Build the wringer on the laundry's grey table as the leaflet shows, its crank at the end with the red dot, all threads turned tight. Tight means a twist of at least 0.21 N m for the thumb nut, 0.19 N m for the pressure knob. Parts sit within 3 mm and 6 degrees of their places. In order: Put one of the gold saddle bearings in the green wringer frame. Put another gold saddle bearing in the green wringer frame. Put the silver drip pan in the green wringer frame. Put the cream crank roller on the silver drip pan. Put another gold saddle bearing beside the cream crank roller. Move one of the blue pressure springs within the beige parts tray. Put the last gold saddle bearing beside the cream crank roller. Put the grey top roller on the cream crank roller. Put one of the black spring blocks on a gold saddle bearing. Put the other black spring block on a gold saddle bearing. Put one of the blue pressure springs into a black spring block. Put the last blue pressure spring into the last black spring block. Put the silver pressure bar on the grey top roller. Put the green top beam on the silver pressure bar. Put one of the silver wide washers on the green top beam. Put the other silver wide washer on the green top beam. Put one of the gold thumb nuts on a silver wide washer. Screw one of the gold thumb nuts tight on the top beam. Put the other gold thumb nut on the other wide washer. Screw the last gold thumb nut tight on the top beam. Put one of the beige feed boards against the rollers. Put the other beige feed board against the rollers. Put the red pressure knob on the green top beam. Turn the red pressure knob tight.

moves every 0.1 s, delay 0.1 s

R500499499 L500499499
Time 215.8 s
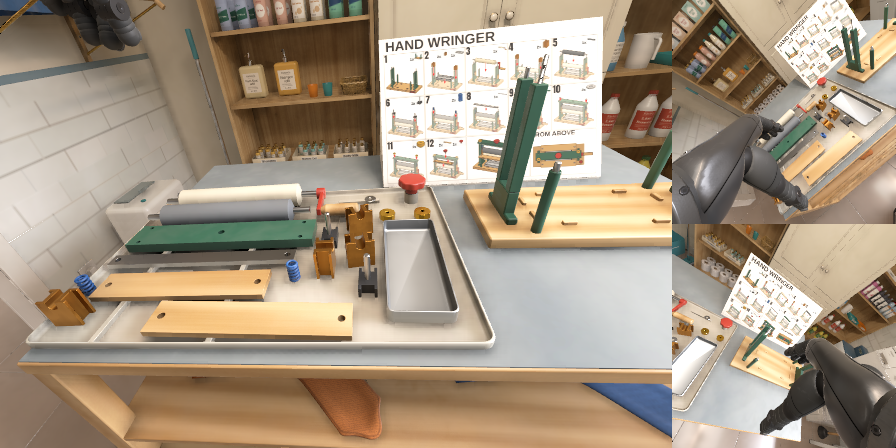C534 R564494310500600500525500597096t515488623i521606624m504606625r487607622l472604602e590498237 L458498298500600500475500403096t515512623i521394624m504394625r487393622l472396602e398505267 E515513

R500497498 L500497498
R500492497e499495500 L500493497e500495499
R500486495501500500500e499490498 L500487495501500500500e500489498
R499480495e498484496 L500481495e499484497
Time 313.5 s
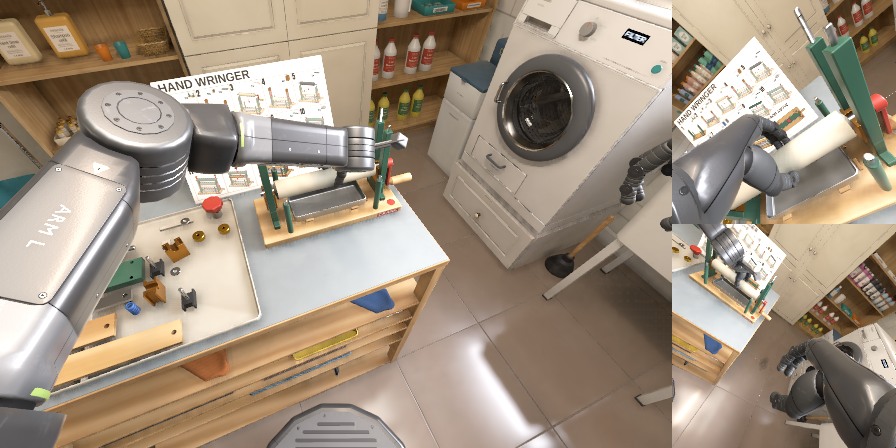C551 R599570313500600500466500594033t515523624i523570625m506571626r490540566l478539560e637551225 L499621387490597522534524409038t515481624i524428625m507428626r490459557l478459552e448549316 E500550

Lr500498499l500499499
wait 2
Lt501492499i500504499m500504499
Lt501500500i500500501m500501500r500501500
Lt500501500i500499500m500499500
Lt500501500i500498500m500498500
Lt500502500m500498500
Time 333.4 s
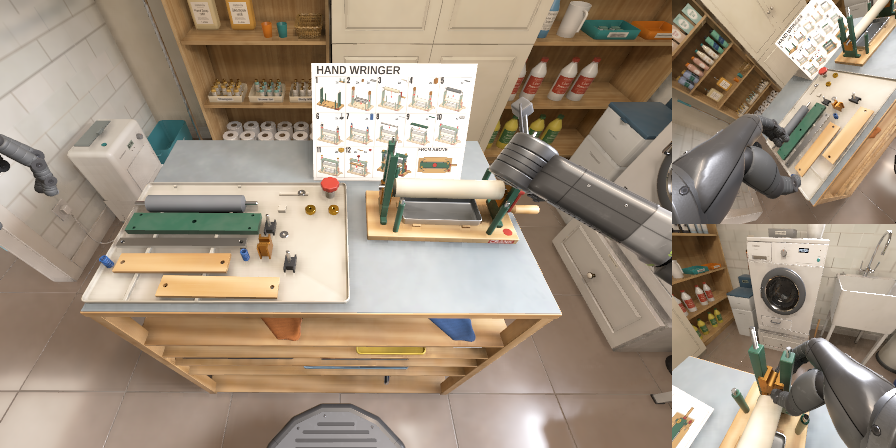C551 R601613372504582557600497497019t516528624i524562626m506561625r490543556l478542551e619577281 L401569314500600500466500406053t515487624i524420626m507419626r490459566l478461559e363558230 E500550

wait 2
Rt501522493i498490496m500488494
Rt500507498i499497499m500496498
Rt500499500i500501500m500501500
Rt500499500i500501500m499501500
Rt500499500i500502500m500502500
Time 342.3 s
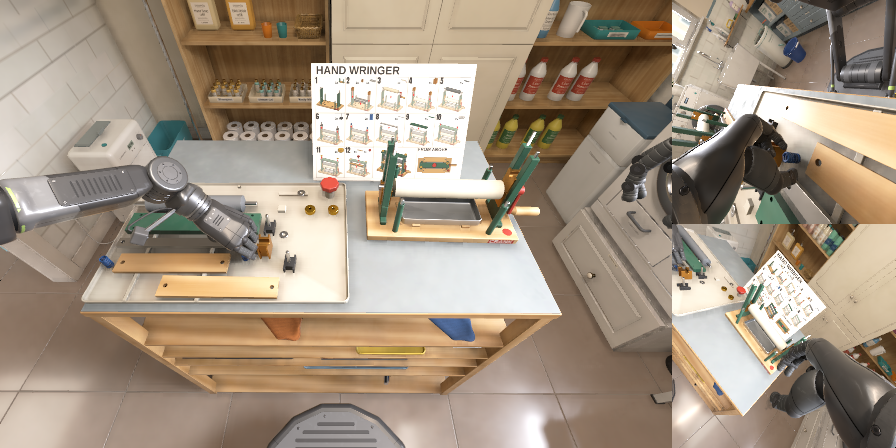C551 R601569314500600499466500594033t515523625i523571626m506571626r490540566l478539559e637546224 L448642345513597521413500550018t515476624i515430626m506456574r490460566l479461560e388560292 E500550

Lt500496500i500506500
Lt500496500i500506500
Li501506500
Lt500496500i501506500
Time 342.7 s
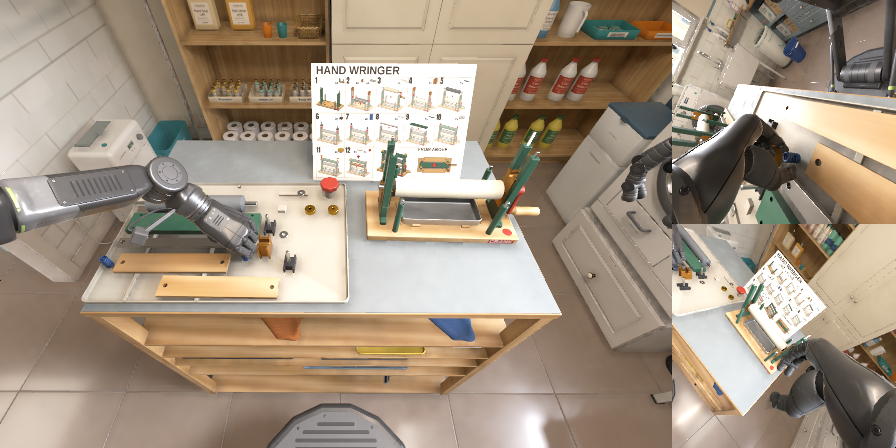C551 R601569314500600499466500594033t515523625i523571626m506571626r490540566l478539559e637546224 L448642345513597521413500550008t515470624i515438626m506456575r490460566l479461560e388560292 E500550

Lt500496500i500501500
Lt500497499i500504498m500500499r500500499
Lt501495498i501507497m500500497r500500497l500500498
hold
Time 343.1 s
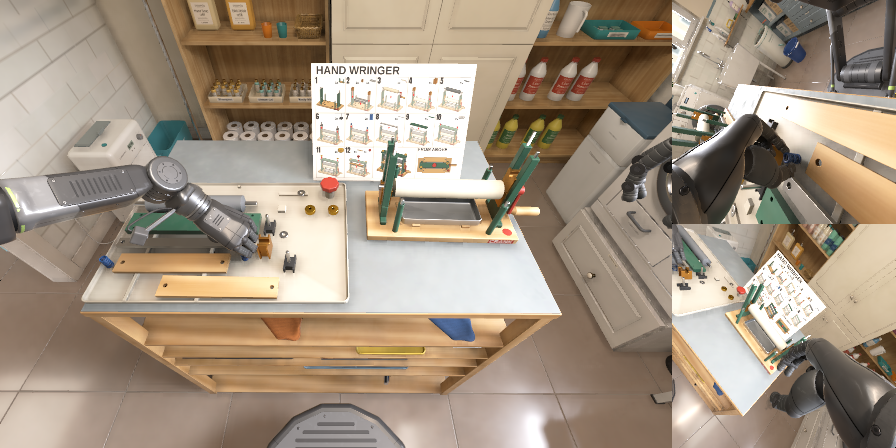C551 R601569314500600499466500594033t515523625i523571626m506571626r490540566l478539559e637546224 L448642345513597521413500550005t515469624i516440626m506456574r490460566l479461560e387560292 E500550

Lt501493498i501507498m500500497r500500497l501500497
Lt500492499m500500497r500500497
Lm500500497r500500497l501500497
Lt500492498i501507498m500500497r500500497
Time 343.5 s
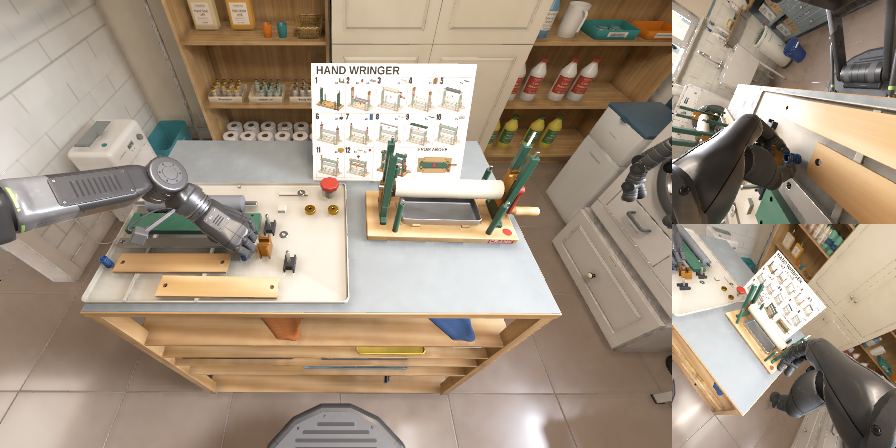C551 R601569314500600499466500594033t515523625i523571626m506571626r490540566l478539559e637546224 L448642345513597521413500550005t515469624i516442625m506456570r490460562l479461556e387560292 E500550

L499496500t501492498m500500497l500500498
L499482500i501508498m500500497r500499498l500499498
L501466501m500500497e495481497
L513456504m500500497r499499498e501477503
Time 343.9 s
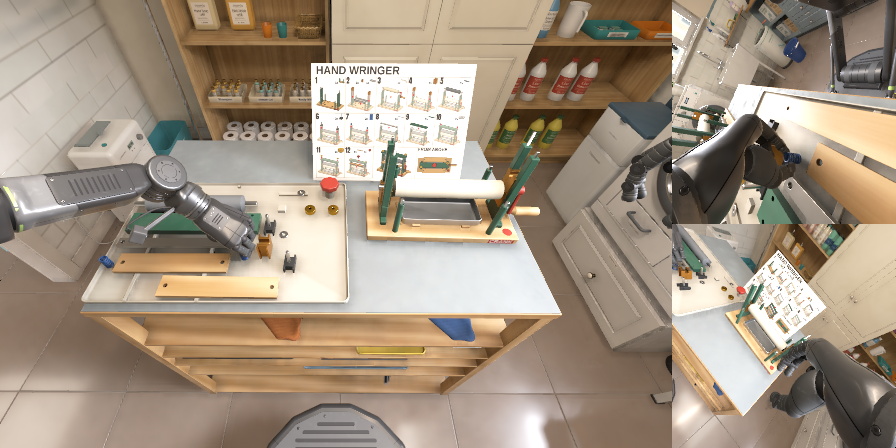C551 R601569314500600499466501594033t515523625i523571626m506571626r490540566l478539559e637546224 L448638345513597521413500550004t515468624i516441626m507456567r491460559l479460554e386557291 E500550

L528458509l500499499e510479510
L544471514e523488521
L552488518r500499499l500499499e533496528
L553509518e539508530
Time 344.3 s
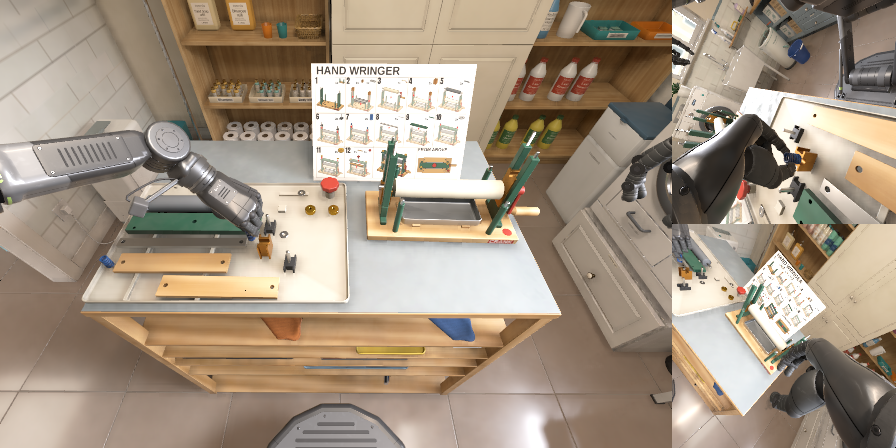C551 R601569314500600500466500594033t515523625i523571626m506571626r490540566l478539559e638546224 L458625349513597521413500550004t515468624i516441626m507456564r490459558l479459553e390551296 E500550

R499499500 L550522517e541515527
L543533514500500499500t501491497i501509497m500499499r500499499l500500499e540522523
L535537511e535526517
L520534506r500499499e523523509
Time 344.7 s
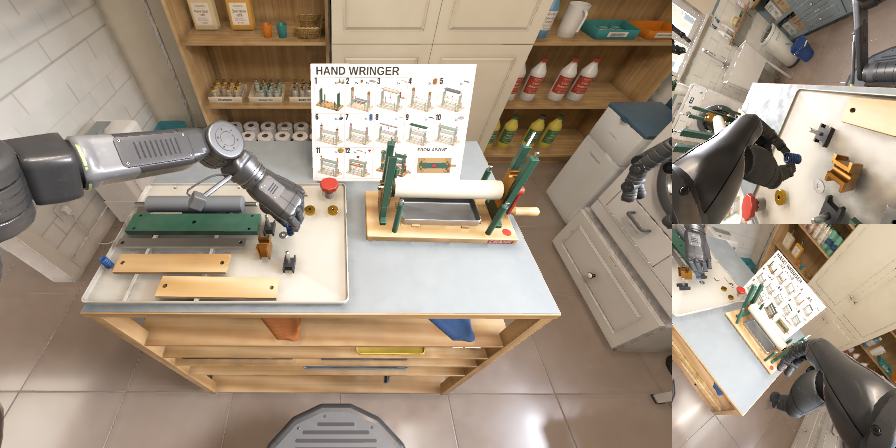C551 R600570314500600499466500594033t515523625i523571626m506571626r490540566l478539559e637546223 L477631355512597520413501550004t515468624i516441626m507455564r490459557l478459552e406556306 E500550

L507522502m500500499r500499499
L499511500
L498504499t501495499i501506498
Lt501497500i501505499m500501502r500500502l501500501
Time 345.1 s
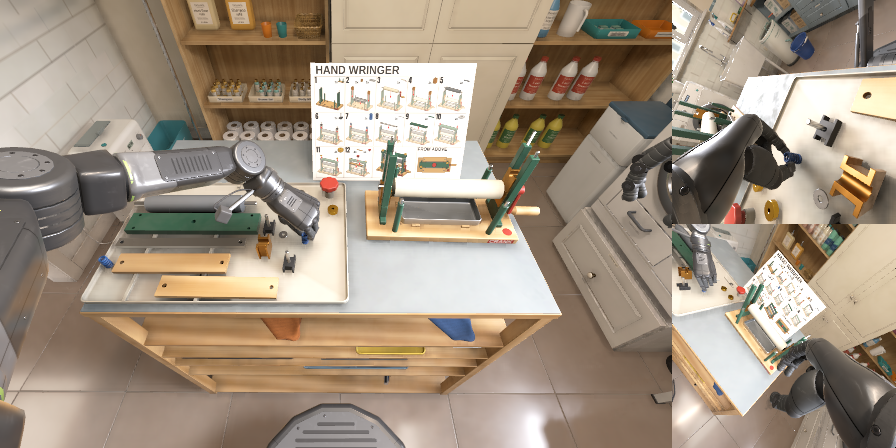C551 R600569314500600499466500594033t515523625i523571626m506571626r490540566l478539559e637546223 L483641357513597520413501550004t515467624i516442626m507455563r490457556l478459551e412563308 E500550

Lt501496499m500501503r500501503l501501502
Li501504499m500501504l501501503
Lt500497499i500502499m500500501r500500501l500500501
Lt499500500i500500499m500500498r500500498l500500499
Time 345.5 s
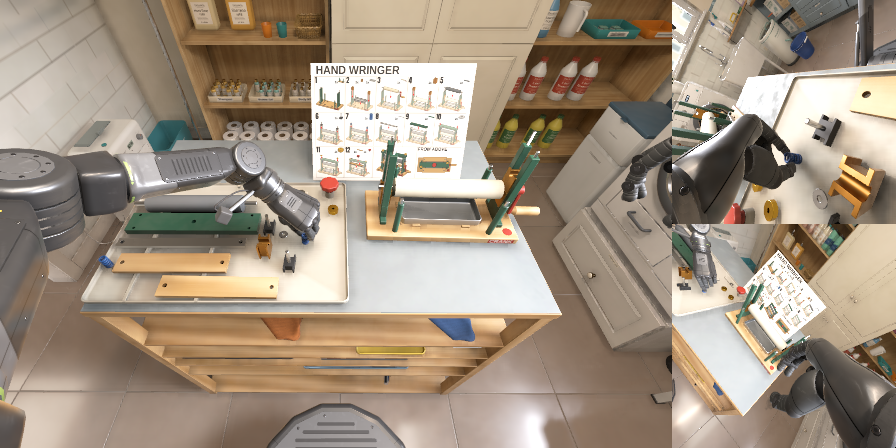C551 R600569314500600499466500594033t515523625i523571626m506571626r490540566l478539559e637546224 L483642357513597521413501550004t516468624i516441626m507456566r490458559l479460553e412563308 E500550

Lt500501500i500499500m500500498
Lt500502500i500499500m500500498r500500498l500500499
Lt500503500i499498500m500499499r500499499l500499499
Lt500503500i499497500
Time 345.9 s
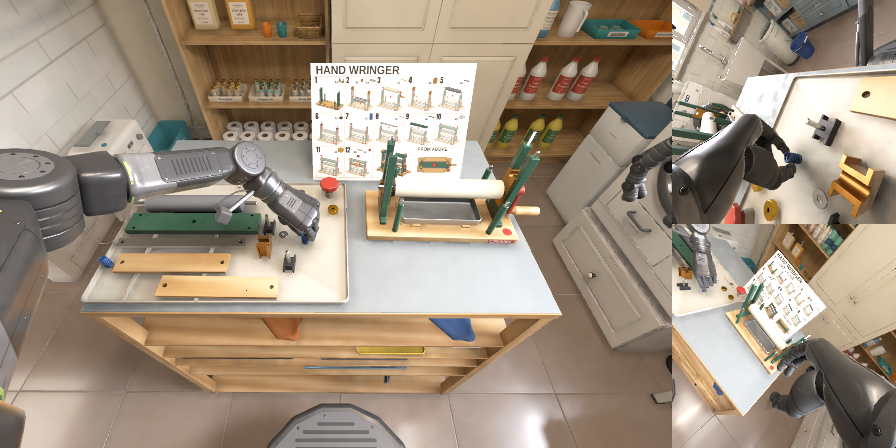C551 R600569314500600499466501594033t515523625i523571626m506571626r490540566l478539559e637546224 L483642357513597521413501550007t515470624i516440626m507456564r490458557l478459552e412563308 E500550

Lt500503500i499495500m500500502r500500502l500500501
Lt500501500m500501505l500501504
Lm499500505r500502506l500501503
Lt500499500m499501506r499501504l501502503
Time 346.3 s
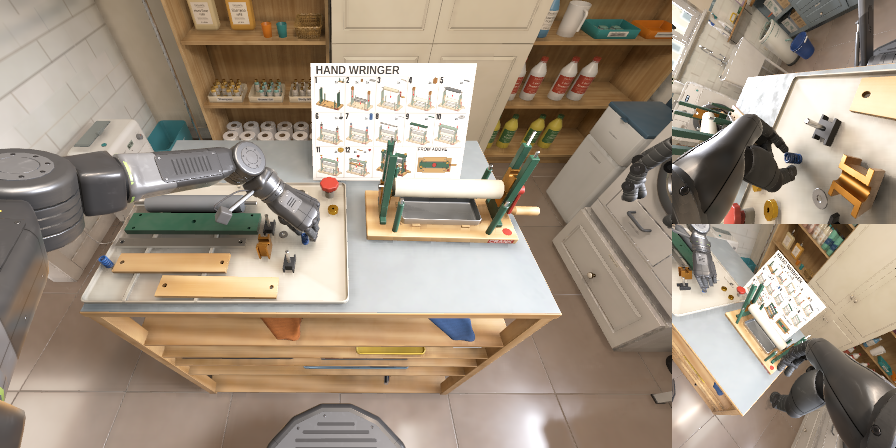C551 R600569314500600499466500594033t515523625i523571626m506571626r490540566l478539559e637546224 L483641357513597521413501550012t515473624i515436626m507456566r490458558l478459553e412563308 E500550

Lm500499504r499500504l501501503
Lm500500502r500500503l501501503
Lm500500502r500500502
Lm500501503r500500502l500500502
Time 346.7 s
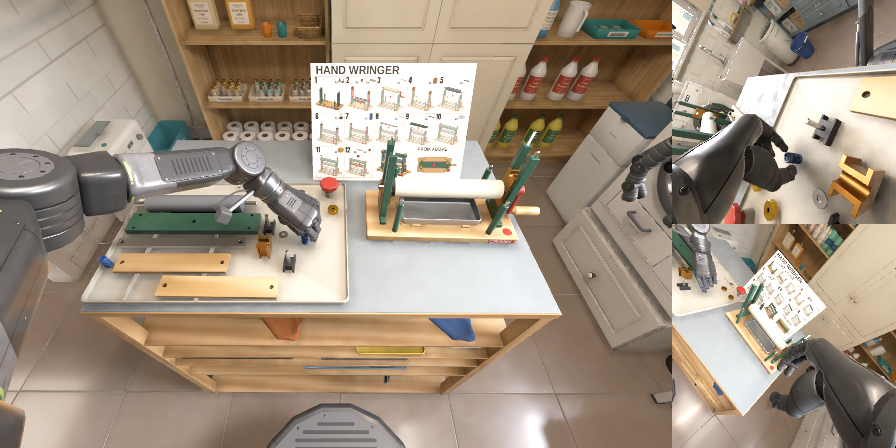C551 R600569314500600499466500594033t515523625i523571626m506571626r490540566l478539559e637546224 L483641357513597521413501550012t515472624i515434626m506456571r490459564l479461558e412563308 E500550

Lm500500502r500500502
L499498499m500500502
L499490499r500501501l500500501
L499482500
L499483500
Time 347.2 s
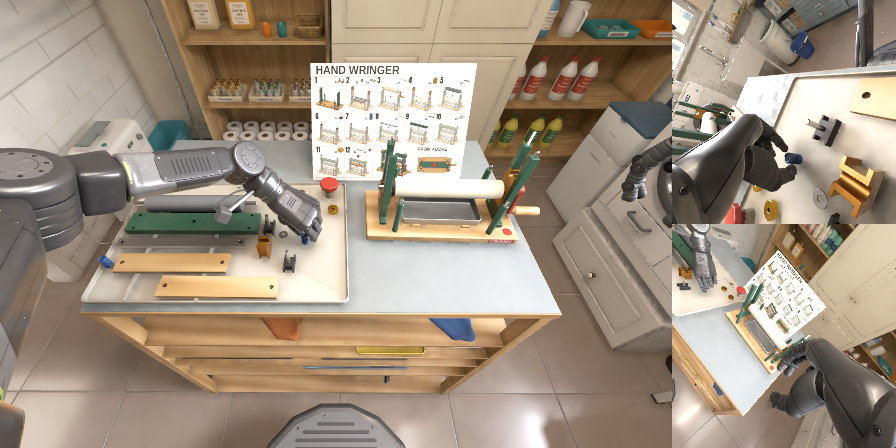C551 R600569314500600499466501594033t515523625i523571626m506571626r490540566l478539559e637546224 L483641357513597521413501550011t515472624i515434626m506457574r490459566l479461559e412562308 E500550

hold
hold
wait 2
Lt500504501i500494501m500500504
Lt500516502i499481502m499495522
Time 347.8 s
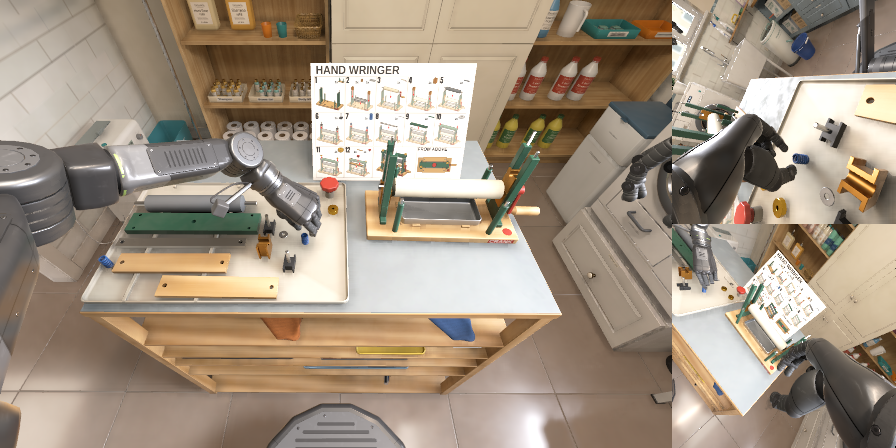C551 R600569314500600499466501594033t515523625i523571626m506571626r490540566l478539559e637546224 L483637357513597521413501550011t515472624i515434626m506457574r490460566l478461560e411560308 E500550

Lt500528501i505471501m498472543
Lt500531499i507470498m497449544
Lt500525497i507479497m498445527
Lt500515497i505488497m503468508
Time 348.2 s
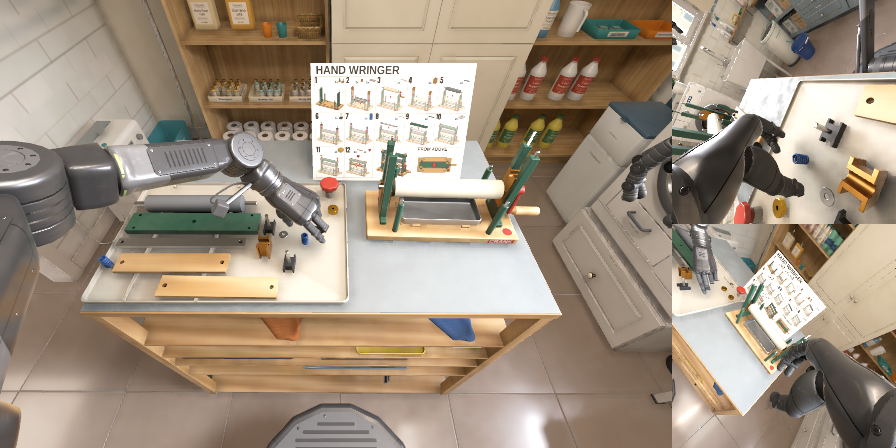C551 R600569314500600499466500594033t515523625i523571626m506571626r490540566l478539559e637546224 L483637357513597521413501550076t515502626i520402626m503421623r490460566l478461560e411560308 E500550

Lm503482500
hold
L499497500t500497501i501503501m501503500
L496488500499496500500t500491501i500509501m500512500
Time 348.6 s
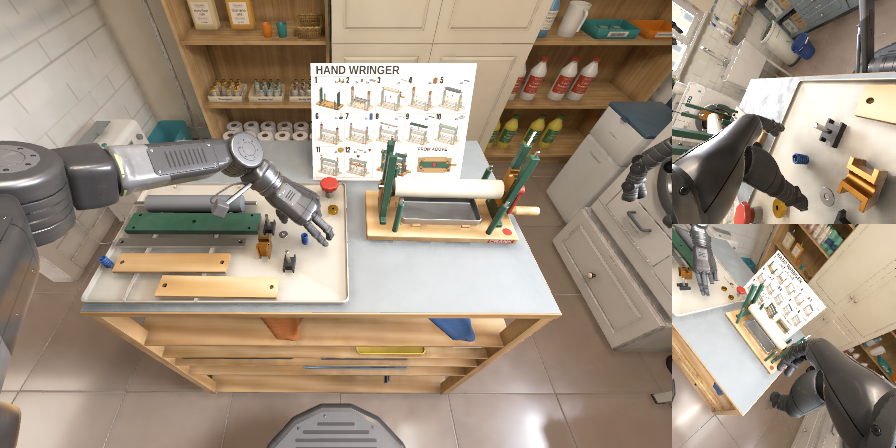C551 R600569314500600499466500594033t515523625i523571626m506571626r490540566l478539559e637546224 L483637357513597521413501550096t515512623i523395624m506394625r490460566l478461560e411560308 E500550

L492479501498492501500t500489501i500512501e490482496
L486479501497486501500t500488501i500510500m500511500e485480494
L483485502496482501500t500489500i500509499m500512500e485481493
L480491502495479502500t500489500i500510500m500512500e484487492
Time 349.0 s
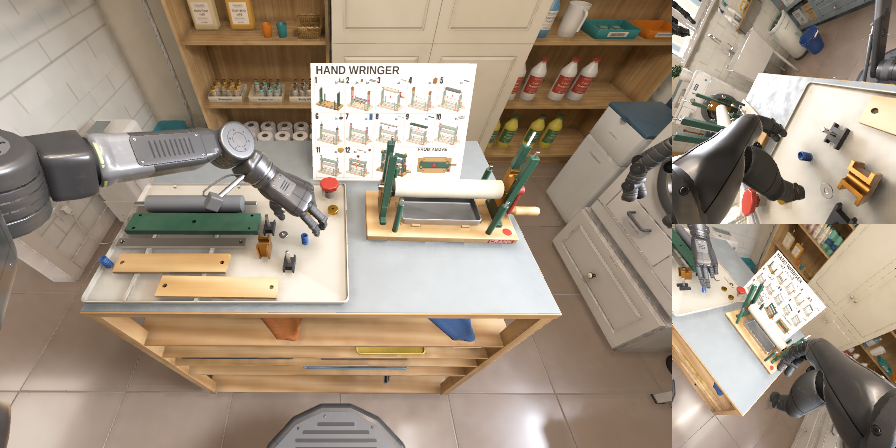C551 R600569314500600499466500594033t515523625i523571626m506571626r490540566l478539559e637546224 L479630357509598519408501538075t515499625i524408626m506409625r490460566l478461560e408555307 E500550

L481491503494479502500t500490500i500510500m500512500e486487492
L480492502494479501500t500490500i500511500m500505500e487485492
L480491503495480501500t500491500i500504500m500505500e488484492
L480492503495480501500t500498500i500505500e486490490
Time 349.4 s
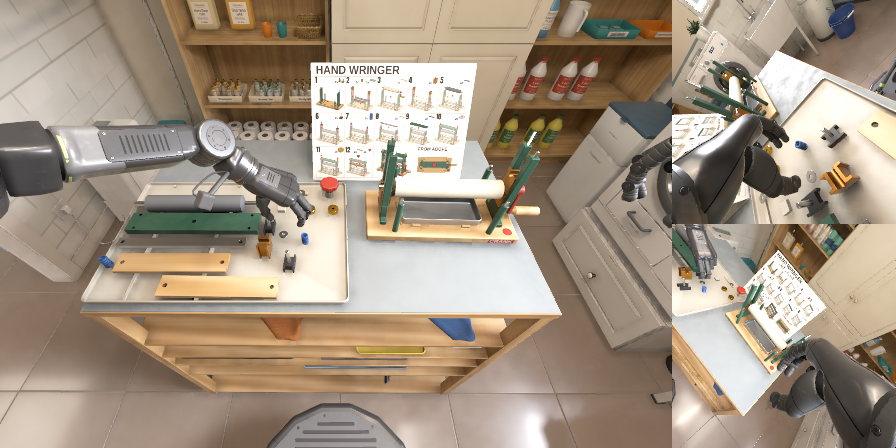C551 R600570314500600499466500594033t515523625i523571626m506571626r490540566l478539559e637546224 L472628358502599514401501511050t515486625i523421626m506422626r490460566l478461560e402550304 E500550

L480494503494479501500t500497500e485494489
L480493503494479500500m500502499r500500499
L479493503495479500500t500492499i500504499m500504499r500500497l501500498
L479493503495480499500t500499500i500500499m500501500r500499500l501500500
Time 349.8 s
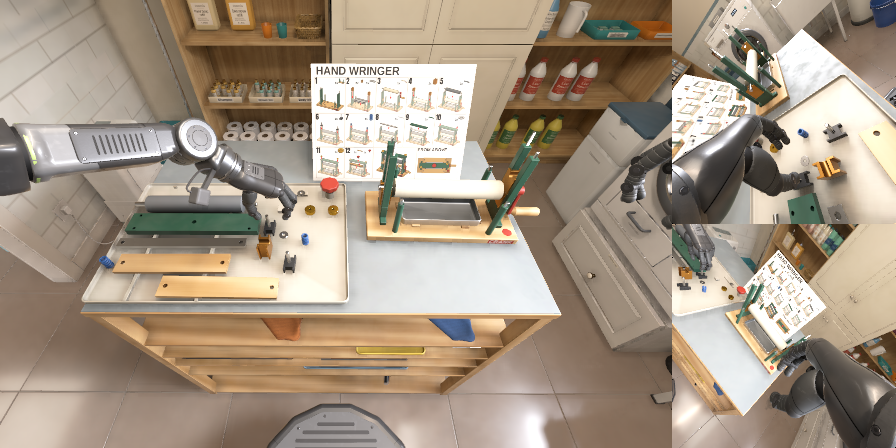C551 R600570314500600499466501594033t515523625i523571626m506571626r490540566l478539559e637546223 L464625359499600506402500482043t515482625i523424626m506425625r490460566l478461560e397546300 E500550

L480494503495480499500i500499500m500499501r500500501e488494490
L480495502494480499500l500500501
L479495503495479499500m500499500e489495490
L478495503495479498500e488497489
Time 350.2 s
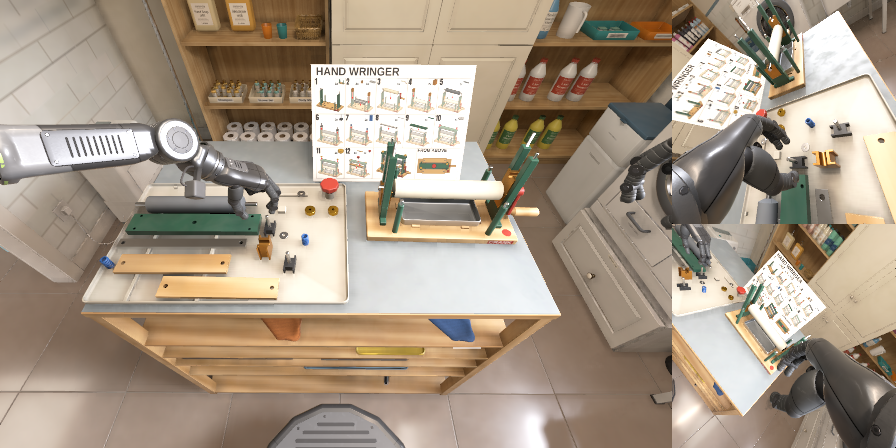C551 R600570314500600499466500594033t515523625i523571626m506571626r490540566l478539559e637546223 L456623360499600498410499456042t515482625i523424625m506425626r490460566l479461560e392544297 E500550

L479495502495479497500
L479494502495479497500e489496489
L479496503495479497500e488500488
L479497503496480497500e487503487
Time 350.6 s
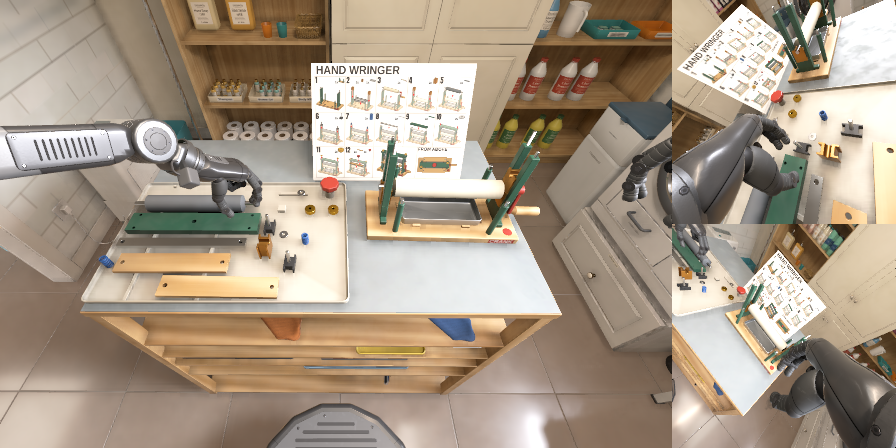C551 R600569314500600499466500594033t515523625i523571626m506571626r490540566l478539559e637546224 L448621361504600492426498433042t515482625i523424625m506425625r490460566l479461560e388541292 E500550

L479497503496480496500e488504488
L479497502496479496500e488503487
L479498502496479496500e489501487
L479498502497479496500e489502487
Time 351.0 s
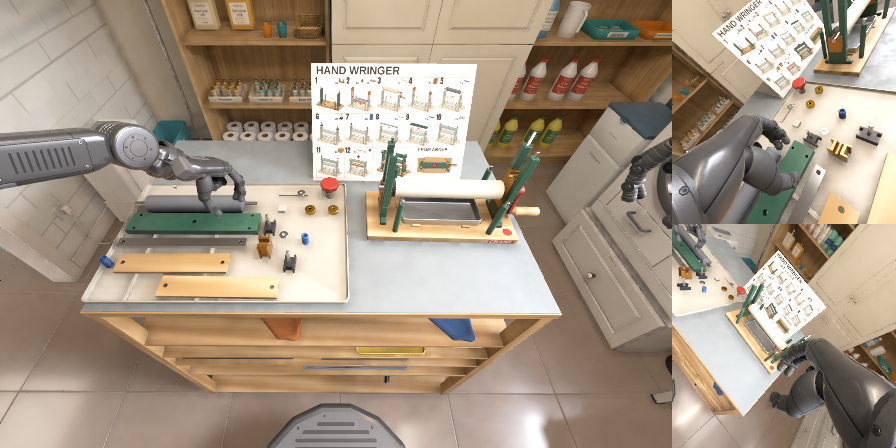C551 R600569314500600499466501594033t515523625i523571626m506571626r490540566l478539559e637545224 L441620362512599489448497415042t515482625i523424625m506425625r490460566l479461560e383543287 E500550

L479498502497480495500e491501489
L478498502497479495500e490501487
L479499502497479495500e490504487
L479499502498479495500e490506487
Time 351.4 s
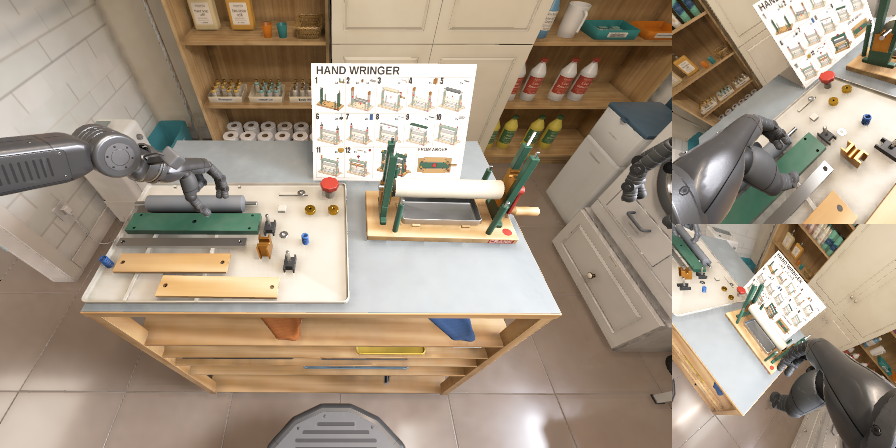C551 R600569314500600499466501594033t515523625i523571626m506571626r490540566l478539559e637546224 L433620363522597490473496404042t515482625i523424625m506425625r490460566l479461560e379543282 E500550

L479499502499480495500e491503487
L479501501499480495500e491505487
L479500501499479495500e491507487
L479501501499479494500e492507488
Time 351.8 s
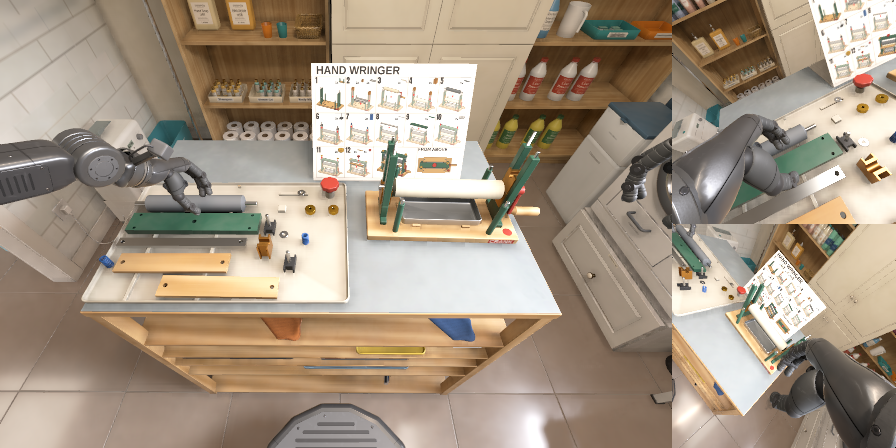C551 R601569314500600499466501594033t515523625i523571626m506571626r490540566l478539559e638546224 L425619364531595495500495400042t515482625i523424625m506425625r490460566l479461560e376545277 E500550

L479500502500479494500e494503490
L479501501500479494500
L480501501501479495500
L480502501501479495500
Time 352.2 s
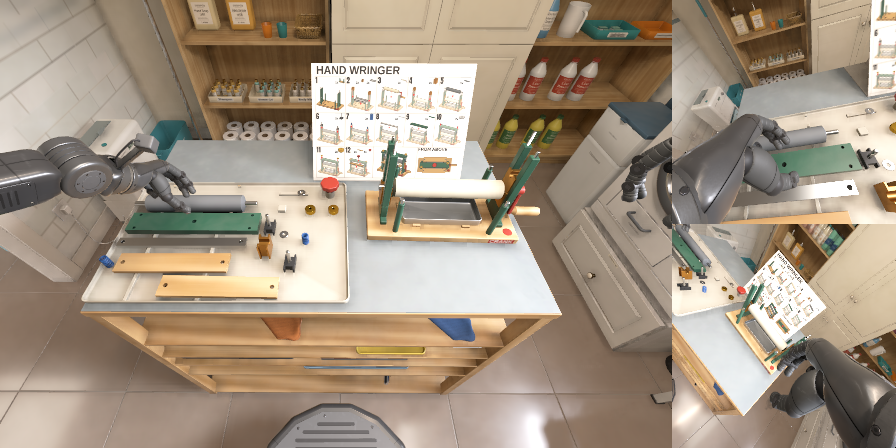C551 R601569314500600499466501594033t515523625i523571626m506571626r490540566l478539559e638546224 L417620365539592506531493405042t515482625i523424625m506425625r490460566l479461560e372547272 E500550

L480503501501479495500
L479503501502479495500
L480503501502479495500
L481503501503479495500
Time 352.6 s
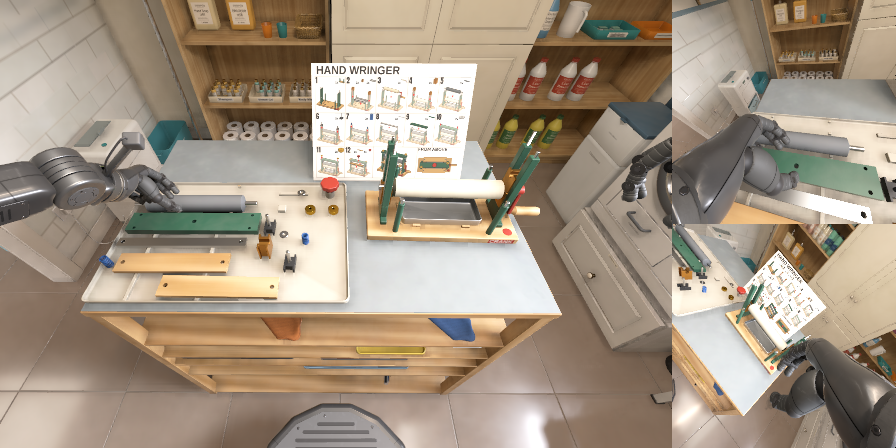C551 R601569314500600499466500594033t515523625i523571626m506571626r490540566l478539559e638546224 L409621366541589520556493418042t515482625i523424625m506425625r490460566l479461560e370550268 E500550

L481503501503479495500
L481504501503480495500
L480504500503479495500
L481505500504479496500e500503500
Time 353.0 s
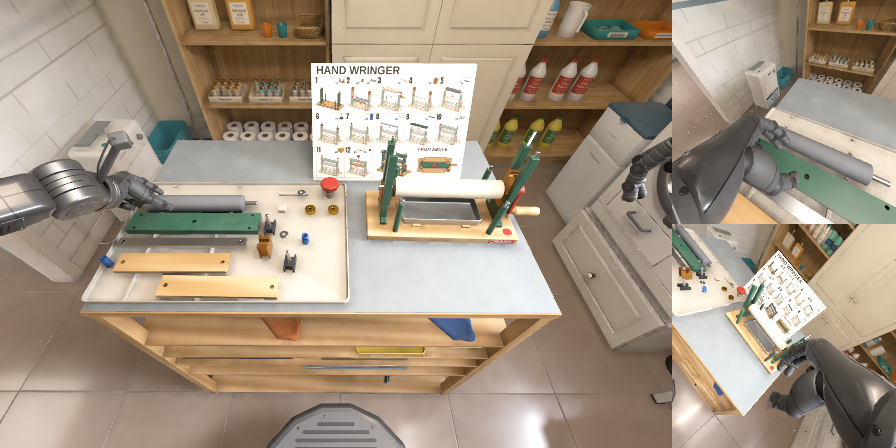C551 R600569314500600499466500594033t515523625i523571626m506571626r490540566l478539559e638546224 L402622366540586533574491433042t515482625i523424625m506425625r490460566l479461560e370552267 E500550

L481505501504479497500
L482505501504479497500
L482506501504479497500
L482506501505479497500
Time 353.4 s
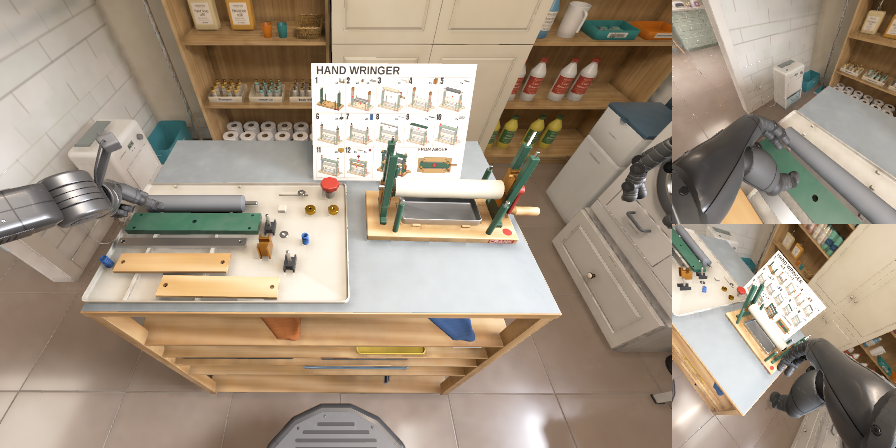C551 R600569314500600499466500594033t515523625i523571626m506571626r490540566l478539559e638546224 L394624367532582548590490457042t515482625i523424625m506425625r490460566l479461560e370554267 E500550

L482506501505479497500
L482506501505479497500
L484505501505481497500
L489503501503487498500
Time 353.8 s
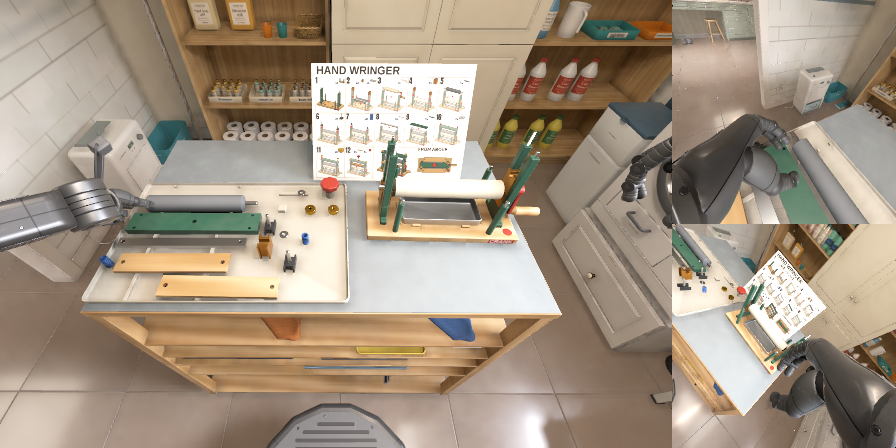C551 R601569314500600499466500594033t515523625i523571626m506571626r490540566l478539559e638546224 L387626368520577561598488482042t515482625i523424625m506425625r490460566l479461560e371556269 E500550

hold
R500499500
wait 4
L501500501
hold
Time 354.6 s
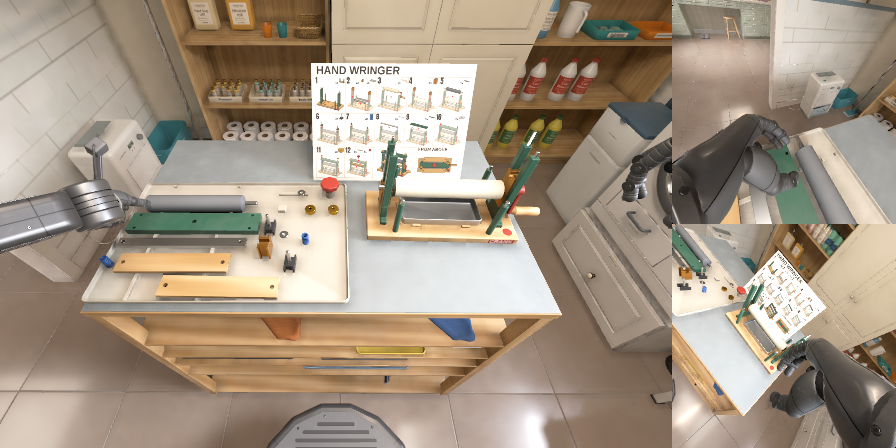C551 R601569314500600499466500594033t515523625i523571626m506571626r490540566l478539559e638546224 L385627368516575564599488490042t515482625i523424625m506425625r490460566l479461560e372558270 E500550

hold
hold
hold
B498495500
B496485500
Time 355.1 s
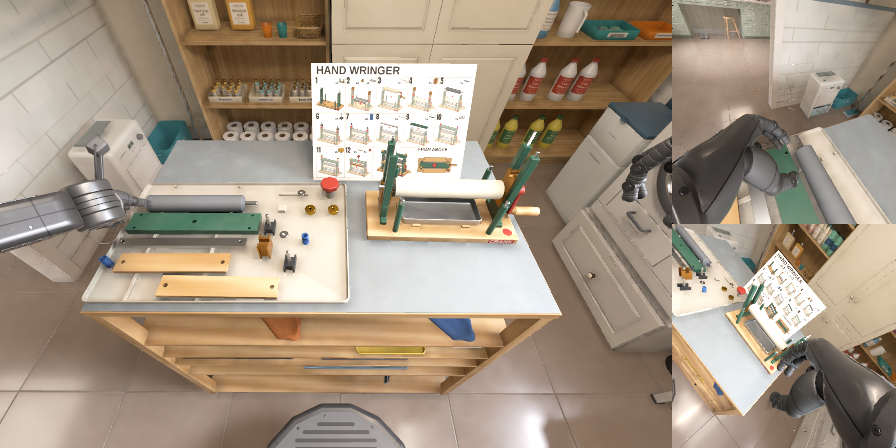C551 R601569314500600499466501594033t515523625i523571626m506571626r490540566l478539559e638546223 L385627368516575564599487490042t515482625i523424625m506425625r490460566l479461560e372558270 E500550

B493473500
B489463500
B486454500
B485446500
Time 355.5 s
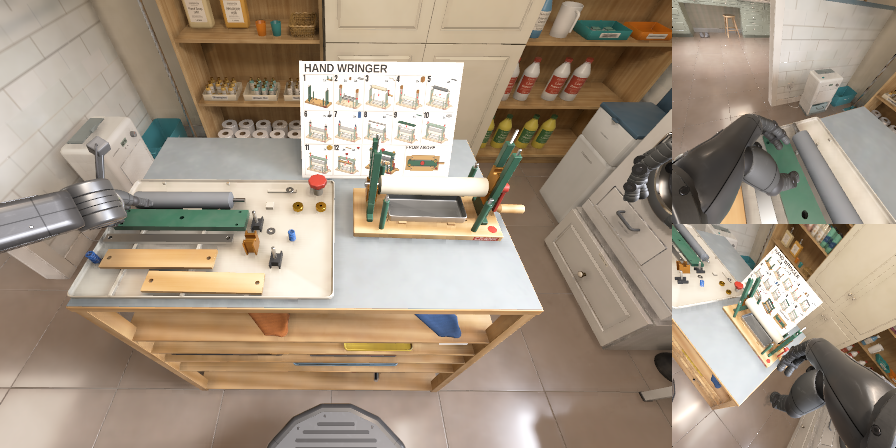C551 R602569314500600499466501594033t515523625i523571626m506571626r490540566l478539559e637546223 L386627368516576564599487490042t515482625i523424625m506425625r490460566l479461560e371558271 E500550

B483440499
B482438499
B481436500
B482436500
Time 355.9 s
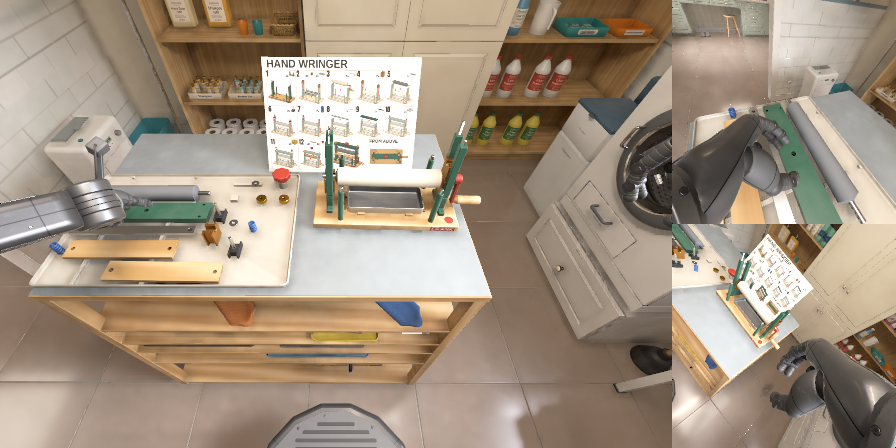C551 R601569314500600499466501594033t515523625i523571626m506571626r490540566l478539559e638546224 L385627368516575564599487490042t515482625i523424625m506425625r490460566l479461560e372558271 E500550

B483438500
B484443499
B486450500
R496499501500500499500 B488458500
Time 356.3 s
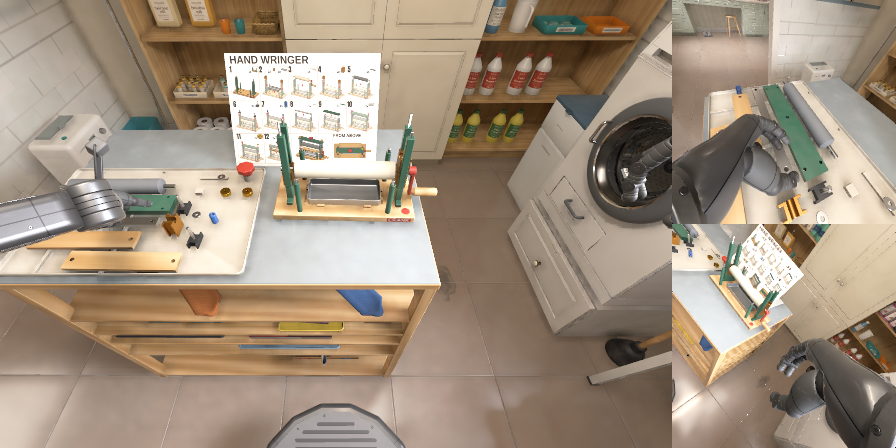C551 R600570314499600500466500594033t515523625i523571626m506571626r490540566l478539559e634546225 L385627368516575564599488490042t515482625i523424625m506425625r490460566l479461560e368558272 E500550

R496498501 B490468500
B493479499
B497489500
hold
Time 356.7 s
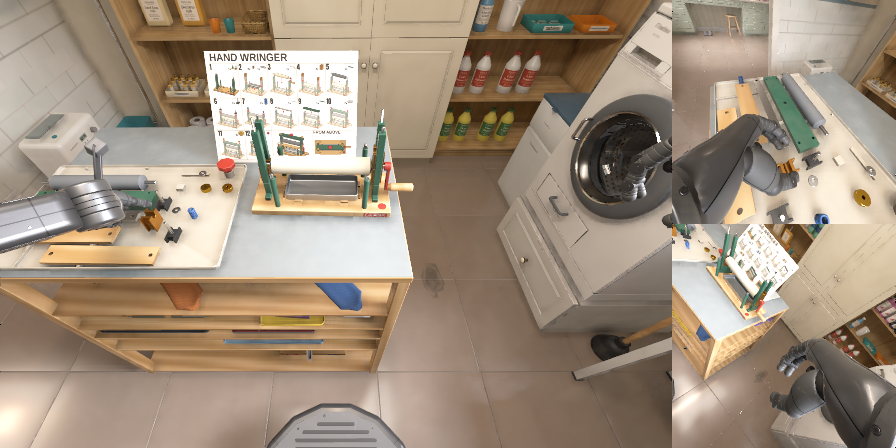C551 R600569314500600500466500594033t515523625i523571626m506571626r490540566l478539559e636546225 L384627368516575564599488490042t515482625i523424625m506425625r490460566l479461560e370558271 E500550

hold
hold
R501500500
hold
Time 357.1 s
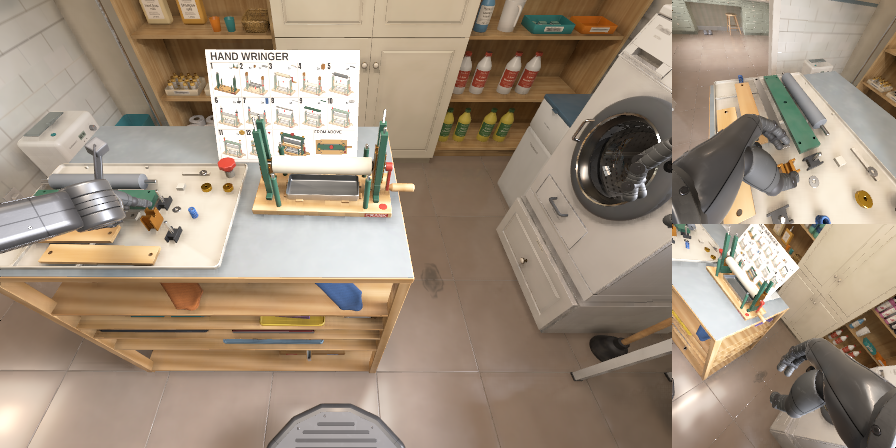C551 R601569314500600500466501594033t515523625i523571626m506571626r490540566l478539559e638546224 L385627368516575564599487490042t515482625i523424625m506425625r490460566l479461560e372558270 E500550

hold
hold
hold
L501510500
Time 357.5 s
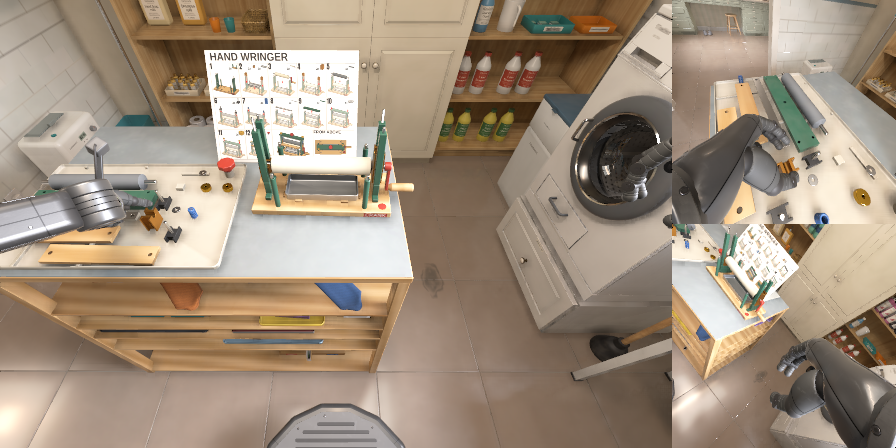C551 R600569314500600500466500594033t515523625i523571626m506571626r490540566l478539559e637546224 L385627368516575564599488490042t515482625i523424625m506425625r490460566l479461560e372558271 E500550

L503518499
L503516499
hold
L500500500
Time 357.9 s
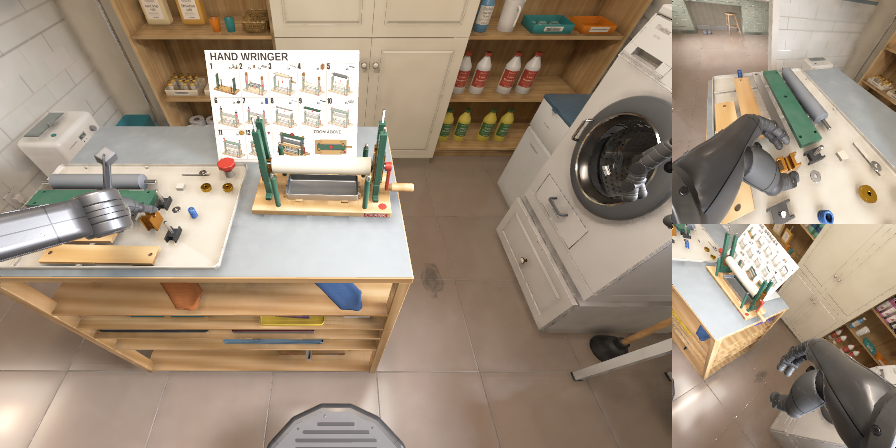C551 R601569314500600500466501594033t515523625i523571626m506571626r490540566l478539559e638546224 L386632368516575564599487490042t515482625i523424625m506425625r490460566l479461560e373560272 E500550

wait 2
L500508500499500501500
L500515499
L500519499
L500516500
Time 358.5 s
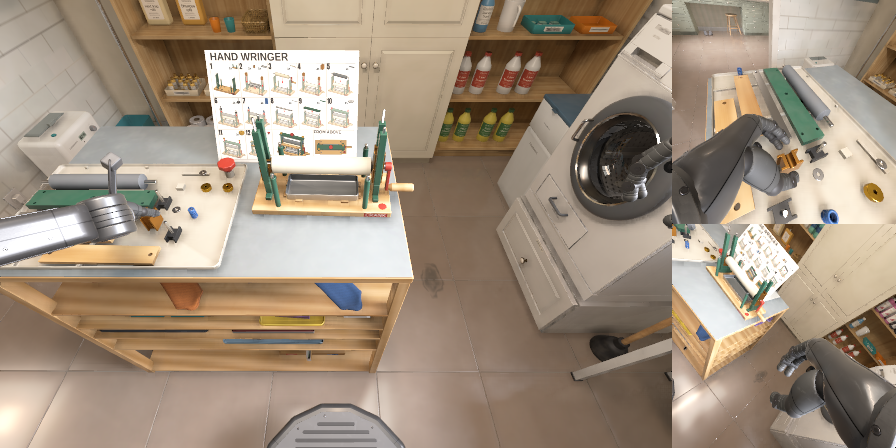C551 R601569314500600500466501594033t515523625i523571626m506571626r490540566l478539559e638546224 L386636368515576563599488490042t515482625i523424625m506425625r490460566l479461560e373561273 E500550

L500515500
L500513500
L500509500
hold
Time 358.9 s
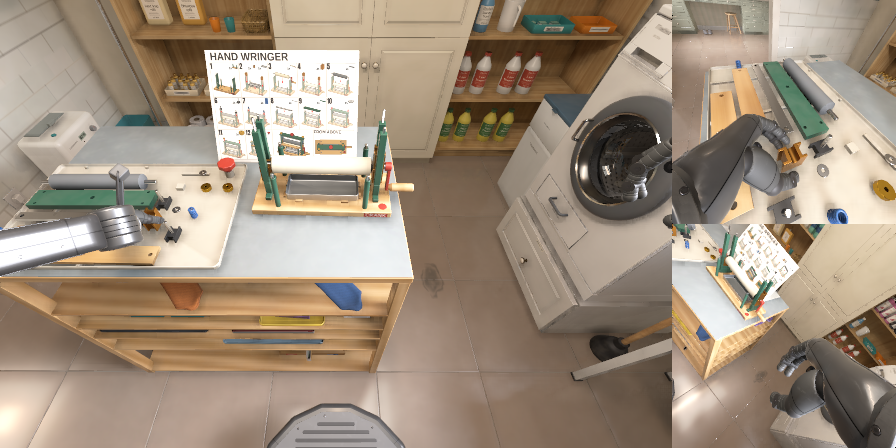C551 R601569314500600500466501594033t515523625i523571626m506571626r490540566l478539559e638546224 L386642368515576563599488490042t515482625i523424625m506425625r490460566l479461560e375564274 E500550

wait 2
Lt500494500i500505500m500505500
hold
Lt500494500i500505500m500505500
Lt500495500i500505500m500505500
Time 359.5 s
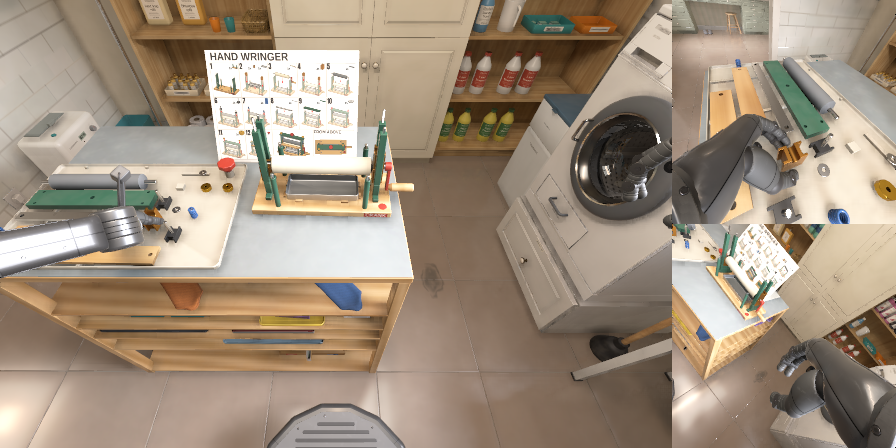C551 R601569314500600500466501594033t515523625i523571626m506571626r490540566l478539559e638546224 L386642368515576563599488490035t515478625i523428625m506428625r490460566l479461560e375564275 E500550

Lt500495500i500505500m500505500
Lt500495500i500505500m500505500
Lt500495500i500505500m500505500
Lt500500499i500506500m500501500
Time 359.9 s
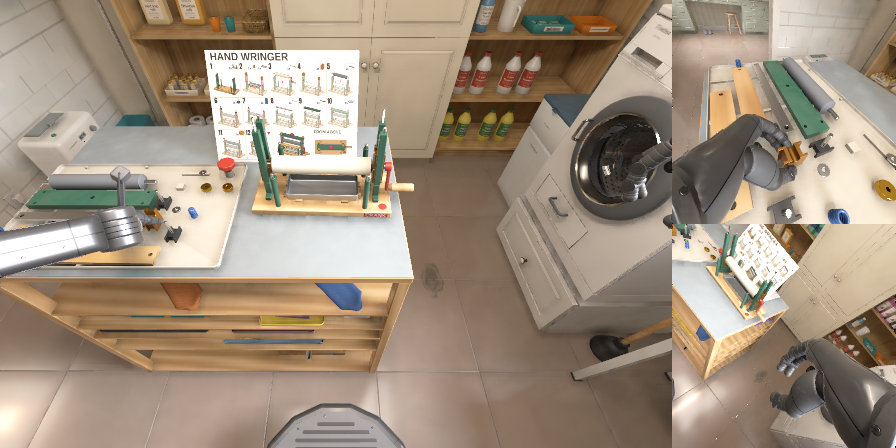C551 R601569314500600500466501594033t515523625i523571626m506571626r490540566l478539559e638546224 L386642368515576563599488490024t515472625i523433626m506434625r490460566l479461560e375564275 E500550

Lt500493498i500503499m500503499
Lt501482494i499507497m500507496r500500497l500500498
Lt503472490i498511496m499512495
Lt504471489i498513495m499513494r500500497l501500497
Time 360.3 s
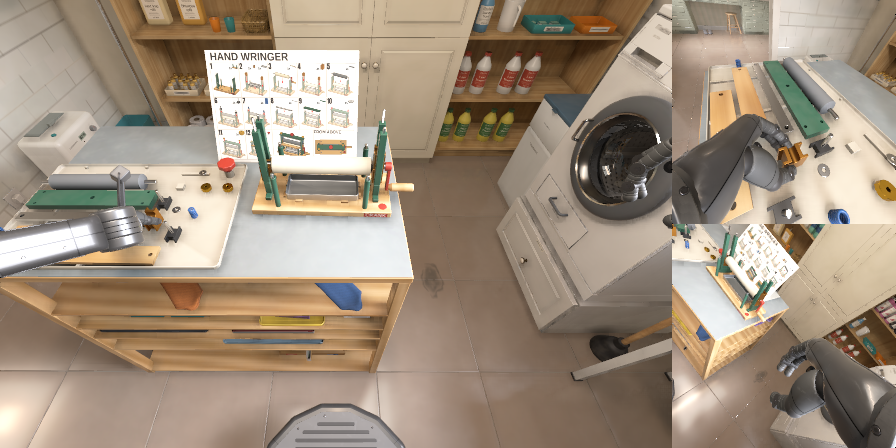C551 R601569314500600500466501594033t515523625i523571626m506571626r490540566l478539559e638546224 L386642368515576563599488490020t514471624i524436625m507435625r490460565l479461559e375564275 E500550

Li498513496r500500497l501499497
Lt504473490r500500497
Lr500500497l500500498
Lr500500497l500500498
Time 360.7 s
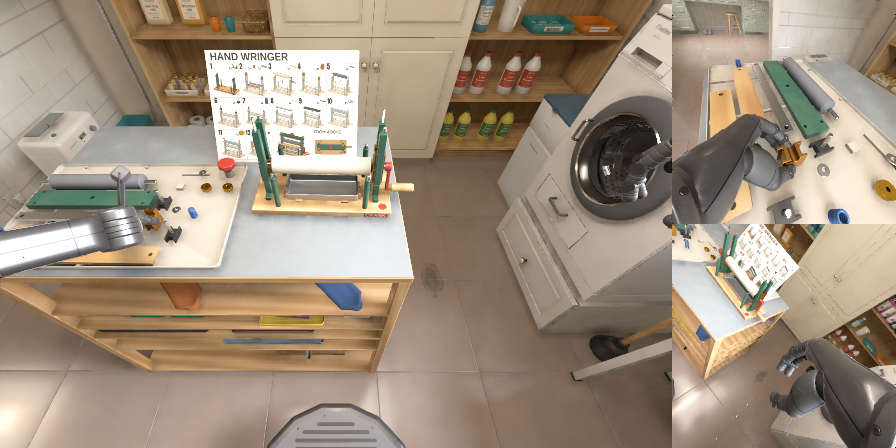C551 R601569314500600500466501594033t515523625i523571626m506571626r490540566l478539559e638546224 L386642368515576563599488490019t515470624i523435625m506435625r490460561l479460556e375564275 E500550

hold
L500497500r500499497l500499498
L501483500
L504467502
L514454506r500499499l500499498
